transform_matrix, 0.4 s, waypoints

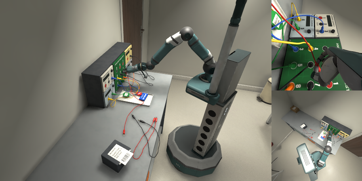R 597 437 143, 80 10 -59, 17 91 38, 0, tips 18 35 105, 20 57 108, 7 43 65. Base. Camera -386 1242 857, 59 -56 -58, -69 -72 0
matrix: -0.577 0.168 0.799 0.597 0.407 0.908 0.103 0.437 -0.708 0.385 -0.592 0.143; gripper: 0.000; thumb: 0.018 0.035 0.105; index: 0.020 0.057 0.108; middle: 0.007 0.043 0.065
base: 0.000 0.000 0.000

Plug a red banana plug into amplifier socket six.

matrix: -0.610 0.047 0.791 0.585 0.058 0.998 -0.015 0.433 -0.791 0.037 -0.611 0.164; thumb: 0.019 0.041 0.102; index: 0.020 0.049 0.103; middle: 0.007 0.044 0.063
